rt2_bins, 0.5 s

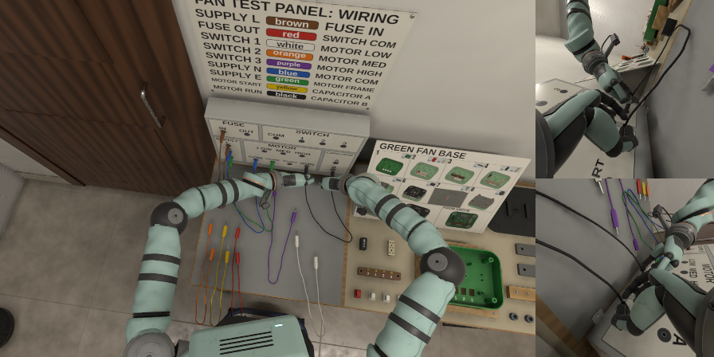R 652 -161 54, 50 -15 -85, 0 98 -18, 6, tips 14 25 90, 15 50 92, 5 38 53. L 652 -77 55, 50 -43 -76, -1 87 -50, 6, tips 14 -26 90, 16 -51 92, 6 -38 52. Base. Camera 223 -11 1146, 35 5 -93, 14 -99 0

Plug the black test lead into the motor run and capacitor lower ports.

0 125 128 128 128 128 128 237 128 128 128 127 129 128 128 127 134 125 128 128 128 128 128 238 128 127 128 128 127 128 128 129 135 128 128 128
